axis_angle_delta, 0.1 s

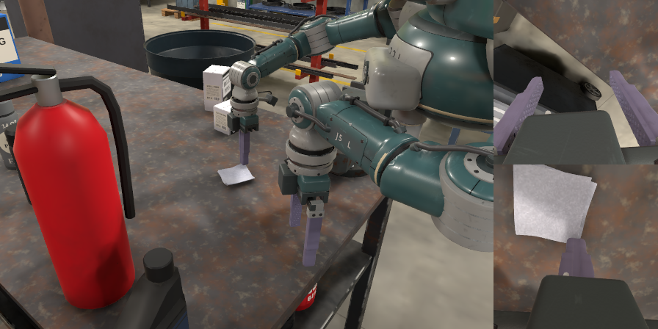R 358 -288 908, 0 0 -100, 34 -94 0, 0. L 317 135 1011, 0 0 -100, 0 -100 0, 80. Camera 467 591 1440, -11 -84 -53, -99 13 1

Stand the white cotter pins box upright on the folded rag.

right position: 0.1 -2.4 3.5; rotation: -0.41 -0.13 0.90 2.6; gripper: 2.3
left position: 0.0 0.0 0.0
